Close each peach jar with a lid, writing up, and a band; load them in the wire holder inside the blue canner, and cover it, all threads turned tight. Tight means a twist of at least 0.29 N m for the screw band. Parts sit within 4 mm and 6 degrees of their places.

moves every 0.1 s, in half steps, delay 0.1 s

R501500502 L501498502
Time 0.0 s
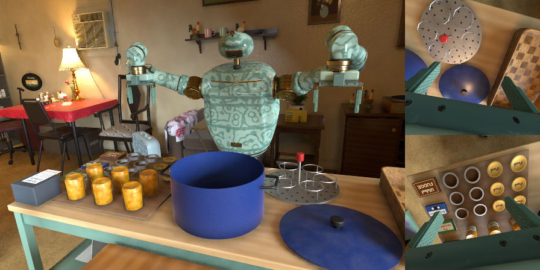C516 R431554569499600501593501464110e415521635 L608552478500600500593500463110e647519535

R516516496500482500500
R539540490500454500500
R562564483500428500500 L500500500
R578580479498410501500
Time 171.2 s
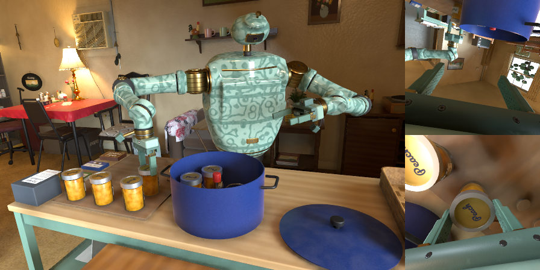C516 R449602487500600500439500579070e416533551 L567561489405517472528500404096e669565556

R501446502500490500500 L474498495
R507410502500474500500 L476498494
R515380501500458500500 L484498497
R530370500500448500500 L494498500
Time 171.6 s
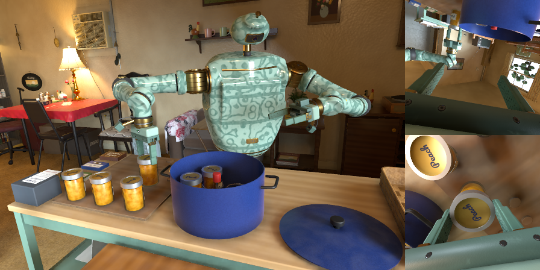C516 R449589488500600500429500570070e416532552 L563561488405517473528500404096e667565553

R548378497499446498500 L498500501
R574394498499446498500
R597416498500446500500
R619442498500446500500e535468423 Le500500500
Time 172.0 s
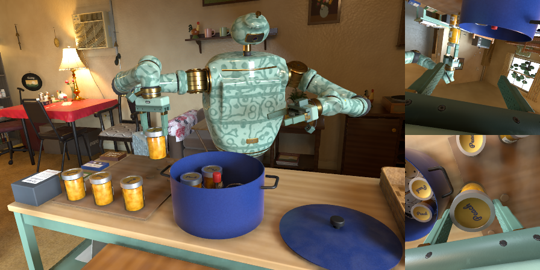C516 R461565487500600500407500538070e418529545 L562561488405517472528500404096e667565552

R629466496499446498500
R632476499499448498500 L501498502
R635480501499446498500
R635480501499446498500
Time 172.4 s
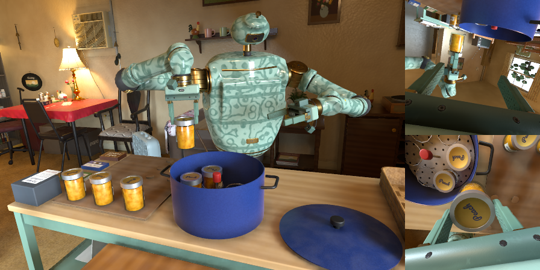C516 R487559487499600500400499500070e428523528 L562561488405517472528500404096e667565552

R634480499499446498500
R635480501499446498500
R635480501499446498500
R633480501499448498500
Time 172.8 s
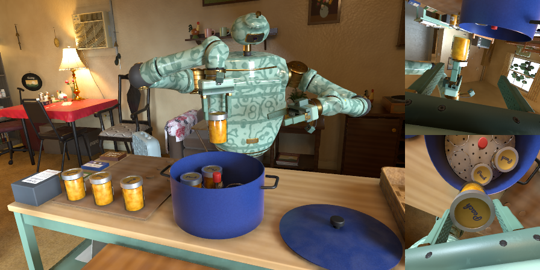C516 R515555486500600500408500461070e446519510 L562561488405517472528500404096e667565552

R630480500499448498500
R622482501499452498500
R607484500500458500500
R577488501500470500500
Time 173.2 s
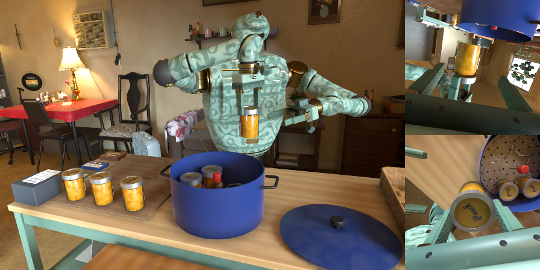C516 R541552486499600500428500431070e470517498 L563561488405517472528500404096e667565552

R548490501499480498500
R522494502
R507496502
hold
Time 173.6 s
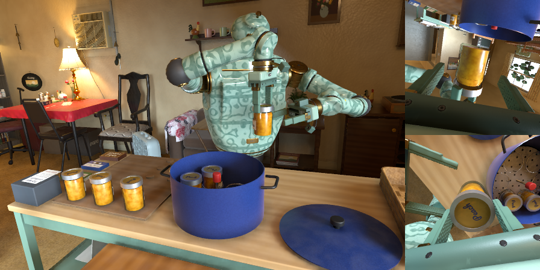C516 R550551486500600500437500422070e481516496 L562561488405517472528500404096e667565552

hold
L476504494
L451508489
L438510483
L441510484
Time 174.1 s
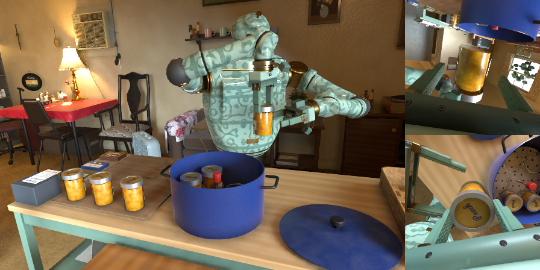C516 R550551486500600500437500423070e481516496 L558562487405517473528500404096e664566548

L455508489
L472504493500500500460
L487500499
hold
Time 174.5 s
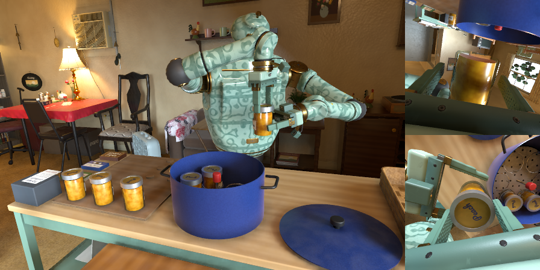C516 R550551486500600500437500423070e481516496 L548564484405518473528500404092e657567542

hold
hold
hold
R500498500500524500500
R500498500500552500500
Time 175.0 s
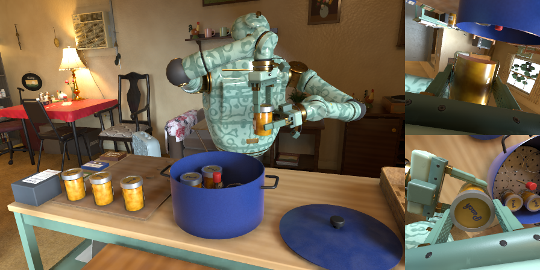C516 R550551486500600500437500422070e481516496 L547564483405518473528500404066e656567542

R501496502500580500500
R501496502500598500500
R501496502501606502500
R501496502501608502500
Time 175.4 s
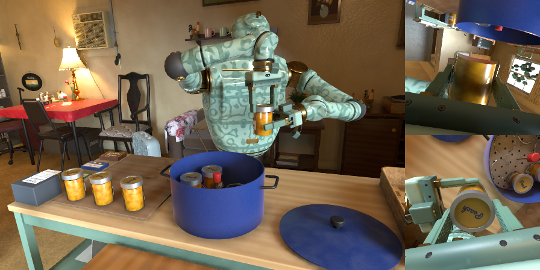C516 R550551486500600500406500466070e480510498 L547564483405518473528501404066e656566542

R501498502500610500500
R501498502500610500500
R501496502500608500500
R503496501500608500500
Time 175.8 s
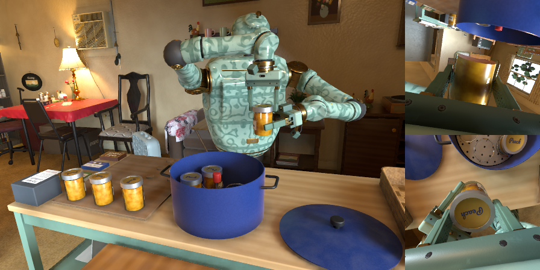C516 R550551486499600500411499545070e480500501 L547564483405518473528501404066e656566542

R503496501500608500500
R503496501500610500500
R503496501500610500500
R503498503500608500500e512456527
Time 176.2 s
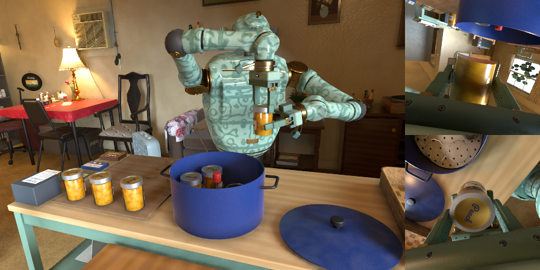C516 R550551486498600501471499596070e482492506 L547564483405518473528500404066e656567542

R503498503499608498500e511464524
R501496502499606498500e504484511
R501496502501590497500e499496503
R500498500502570499500e500500500
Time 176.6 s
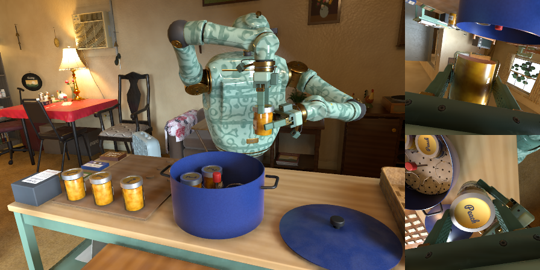C516 R550551486499600501547500588071e483485510 L547564484405517474527500404066e656567542

R501498502500542500500
hold
hold
hold
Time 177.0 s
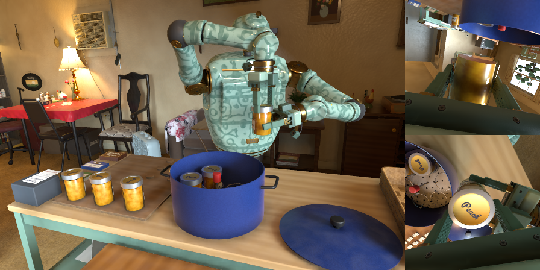C516 R550551486500600500571500570071e483485510 L547564485405518476524500403066e656567542

R499500503 L504500494500492500530
hold
hold
R499496503501502502500
